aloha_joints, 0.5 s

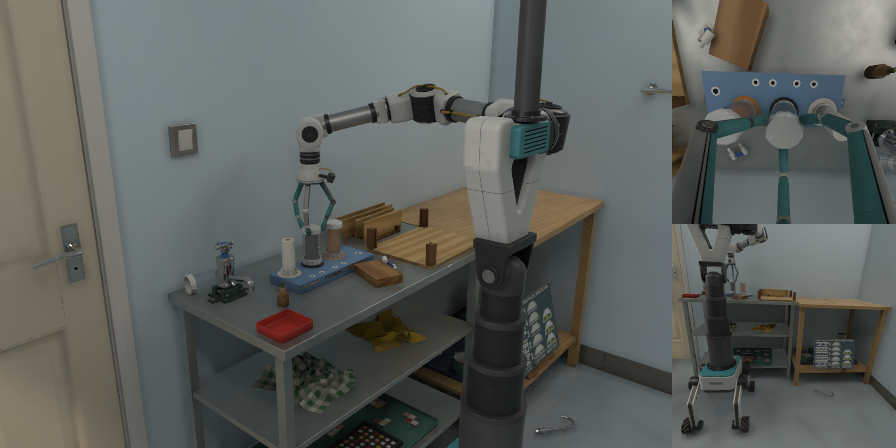R joints 98 12 -109 63 -77 77 166, 617 33 959, 1 0 -100, 45 89 0, 54, tips 0 -33 199, 28 16 199, -31 17 199. Torso joints 399. Base. Camera -604 1181 1506, 66 -68 -30, -72 -69 -1
[1.702, 0.202, -1.898, 1.098, -1.338, 1.352, 2.893, 0.31, 0.000, -0.033, 0.199, 0.028, 0.016, 0.199, -0.031, 0.017, 0.199, 0.399, 0.000, 0.000, 0.000]

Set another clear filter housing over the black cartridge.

[1.676, 0.208, -1.850, 1.099, -1.385, 1.379, 1.960, 0.36, 0.000, -0.036, 0.199, 0.032, 0.019, 0.199, -0.033, 0.019, 0.199, 0.398, 0.000, 0.000, 0.000]
